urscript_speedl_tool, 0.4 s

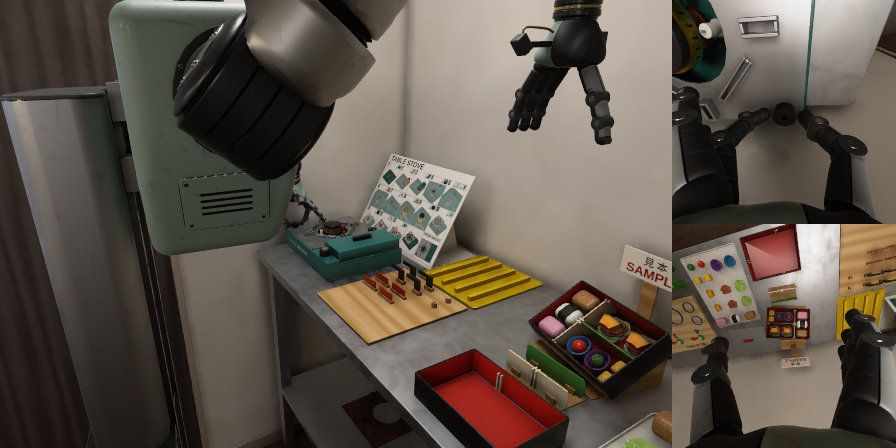R 335 98 671, 0 100 0, -34 0 94, 126, tips 0 -75 145, 23 74 147, 0 74 147, -23 74 147. L -149 490 1364, 1 98 17, -94 7 -33, 31, tips 0 25 145, 23 -93 137, 0 -23 146, -23 -93 137. Base. Camera 1432, -1 34 94, 100 3 0

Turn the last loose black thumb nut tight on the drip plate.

speedl(in_tool([0.000, 0.000, 0.000, 0.00, 0.00, 0.00]), a=5) # right
rq_move(0) # right
set_thumb([0.000, 0.000, 0.000]) # right
set_index([0.000, 0.000, 0.000]) # right
set_middle([0.000, 0.000, 0.000]) # right
set_ring([0.000, 0.000, 0.000]) # right
speedl(in_tool([-0.001, 0.001, 0.004, -0.03, 0.00, -0.25]), a=5) # left
rq_move(190) # left
set_thumb([0.000, 0.000, 0.000]) # left
set_index([0.000, -0.013, -0.011]) # left
set_middle([0.000, -0.003, 0.000]) # left
set_ring([0.000, -0.012, -0.009]) # left
set_base([0.000, 0.000, 0.000])
